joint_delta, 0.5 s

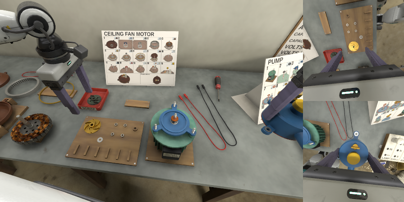R joints 100 56 -84 102 -81 103 -141, 450 -286 261, 0 0 -100, 15 -99 0, 108. L joints 111 72 -107 113 -82 90 -42, 403 349 198, 0 -1 -100, -99 -14 0, 94. Torso joints 372. Base. Head 15 48. Camera 147 20 559, 65 18 -74, 26 -97 0

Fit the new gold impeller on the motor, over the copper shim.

R505498503499504506502490 L353512438470384332471500 B500500500 E501500
